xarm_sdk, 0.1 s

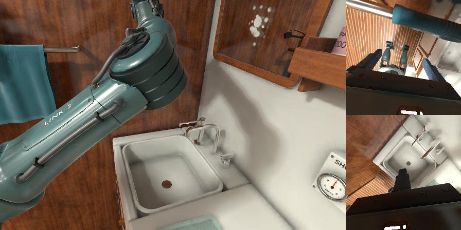R 370 -598 1181, 18 -23 -96, -56 -82 10, 0. L 415 -36 1257, 0 0 -100, 0 -100 0, 110. Camera -198 -414 1374, 81 -36 -47, -37 -93 7
right.set_servo_cartesian([370.3, -598.0, 1181.0, 174.3, -16.0, -32.5])
right.set_gripper_position(0)
left.set_servo_cartesian([415.2, -36.3, 1257.5, 179.9, 0.0, 0.1])
left.set_gripper_position(850)

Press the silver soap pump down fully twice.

right.set_servo_cartesian([380.3, -643.2, 1153.8, 174.3, -20.3, -39.0])
right.set_gripper_position(8)
left.set_servo_cartesian([415.1, -36.2, 1257.5, 179.9, 0.0, 0.1])
